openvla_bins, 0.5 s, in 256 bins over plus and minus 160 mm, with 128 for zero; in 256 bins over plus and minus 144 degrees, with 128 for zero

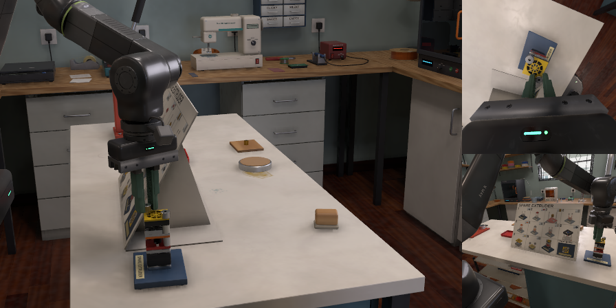R -148 87 1066, 1 96 29, -80 19 -57, 14. Base. Camera 519, -2 -96 -29

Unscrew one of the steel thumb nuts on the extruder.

128 128 128 128 126 127 68 128 128 128
